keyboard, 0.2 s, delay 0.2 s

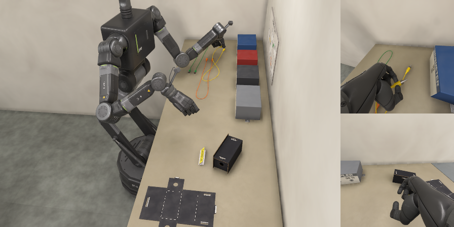R 35 939 1183, 30 91 30, 71 0 -70, 12, tips 17 28 106, 18 66 107, 6 44 74, -10 40 66, -21 39 60. L 291 1041 1995, 39 92 8, 46 -13 -88, 1, tips 18 -35 105, 19 -57 107, 6 -45 63, -10 -42 56, -22 -42 51. Base. Camera 1112, -4 63 78, 100 7 0

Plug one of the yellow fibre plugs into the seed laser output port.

L> a4 f15 s40 k1 e11 x1 thumb 0 -1 -1 index 0 1 0
